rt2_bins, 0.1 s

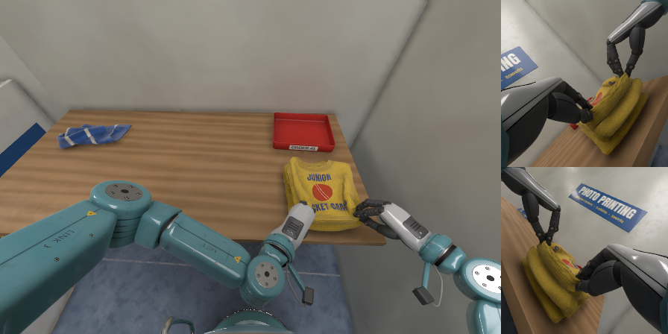R 377 -285 101, 54 34 -77, 66 40 64, 0, tips 13 38 125, 22 50 126, 7 53 127. L 376 -141 99, 54 -34 -77, -65 41 -64, 0, tips 15 -45 124, 23 -57 127, 4 -41 120. Base. Head 0 50. Camera 138 0 580, 64 0 -77, 0 -100 0

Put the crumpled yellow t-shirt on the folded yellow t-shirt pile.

0 129 128 128 128 128 128 255 128 128 128 128 128 128 128 128 128 129 128 128 128 128 128 255 128 128 128 128 128 128 128 128 128 128 128 128 128 128
